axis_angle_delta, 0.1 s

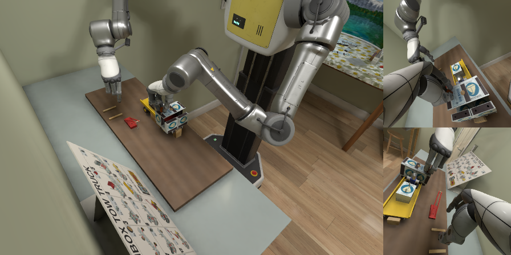R 608 -199 982, -1 0 -100, 38 93 0, 37, tips 13 14 134, 16 88 135, 6 47 80, -11 43 71. L 523 -12 995, 0 0 -100, -17 99 0, 6, tips 17 -41 135, 26 -64 135, 7 -63 135, -11 -44 64. Base. Camera 879 523 1535, -49 -51 -70, -77 64 7

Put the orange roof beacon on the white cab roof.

right position: 0.0 0.0 0.0; gripper: 3.7; thumb: 0.0 0.0 0.0; index: 0.0 0.1 0.0; middle: 0.0 0.0 0.0; ring: 0.0 0.0 0.0
left position: 0.0 0.0 0.4; gripper: 0.0; thumb: 0.1 -0.6 -0.2; index: -0.1 0.3 -0.1; middle: 0.0 0.3 -0.1; ring: 0.0 0.0 0.0
